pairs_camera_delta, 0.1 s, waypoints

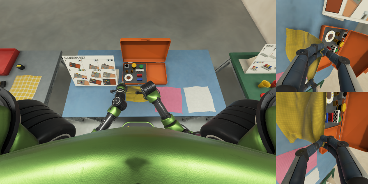R 68 -32 854, 1 -35 94, -7 -93 -35, 0, tips 0 -3 146, 12 4 147, -12 5 148. L -107 -45 858, 7 -22 97, -13 -97 -21, 0, tips 0 6 146, 12 -2 147, -12 -4 148. Base. Head 0 69. Camera 953, 0 -36 -93

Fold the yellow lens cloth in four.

R: position x=-11 y=-6 z=+0 rotation rx=-1.6 ry=-3.0 rz=+8.4 thumb thumb_x=+0 thumb_y=+14 thumb_z=-7 index index_x=+0 index_y=-12 index_z=-5 middle middle_x=+0 middle_y=-13 middle_z=-6 | L: position x=-14 y=-5 z=+0 rotation rx=+0.1 ry=+0.1 rz=+0.1 thumb thumb_x=+0 thumb_y=-14 thumb_z=-7 index index_x=+0 index_y=+11 index_z=-5 middle middle_x=+0 middle_y=+13 middle_z=-7 | base forward=+0 left=+0 turn_left=+0.0 | head pan=+0.0 tilt=-0.1
